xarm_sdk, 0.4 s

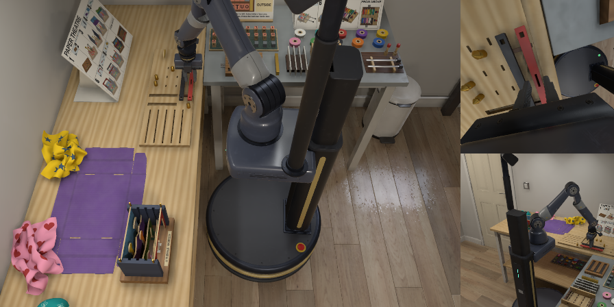R 364 -331 53, 0 0 -100, -100 -6 0, 27. Base. Camera 104 876 1293, 4 -56 -83, -100 -7 0
arm.set_servo_cartesian([363.9, -330.9, 52.9, 179.7, 0.1, -86.8])
arm.set_gripper_position(209)
base.move(0.0, 0.0, 0.0)

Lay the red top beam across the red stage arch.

arm.set_servo_cartesian([362.6, -328.8, 35.7, 179.7, 0.1, -86.3])
base.move(0.1, -0.2, 0.0)
